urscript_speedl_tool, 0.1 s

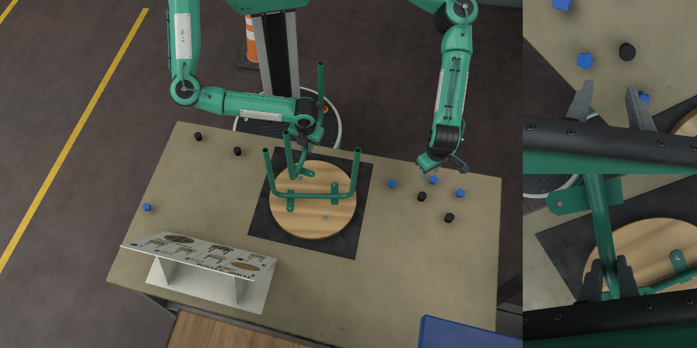R 7 1306 824, 1 100 1, 91 0 -42, 19. L 402 1313 701, -1 100 1, -88 0 -48, 42. Base. Camera 1431, -10 87 48, 99 12 0

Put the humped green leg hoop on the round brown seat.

speedl(in_tool([-0.132, 0.104, 0.005, 0.00, 0.00, -0.41]), a=5) # right
rq_move(235) # right
speedl(in_tool([0.000, 0.000, 0.000, 0.00, 0.00, 0.00]), a=5) # left
rq_move(159) # left
set_base([0.000, 0.000, 0.00])
